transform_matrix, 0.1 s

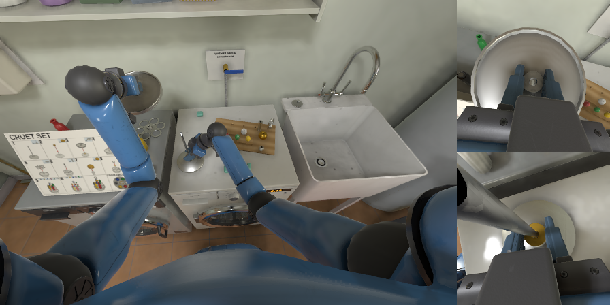R 561 147 57, 8 64 -76, 99 -13 0, 33. L 613 262 388, 81 6 -58, 8 -100 1, 29. Base. Camera 102 -6 728, 56 -5 -83, -8 -100 0
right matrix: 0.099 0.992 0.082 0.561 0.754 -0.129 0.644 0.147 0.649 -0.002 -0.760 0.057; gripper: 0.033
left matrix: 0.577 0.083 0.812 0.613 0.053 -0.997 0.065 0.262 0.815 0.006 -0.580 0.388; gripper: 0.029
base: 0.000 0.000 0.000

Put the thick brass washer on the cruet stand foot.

right matrix: 0.099 0.992 0.082 0.561 0.755 -0.129 0.643 0.147 0.649 -0.002 -0.761 0.052; gripper: 0.044
left matrix: 0.576 0.083 0.813 0.613 0.053 -0.997 0.065 0.262 0.816 0.006 -0.579 0.388; gripper: 0.000
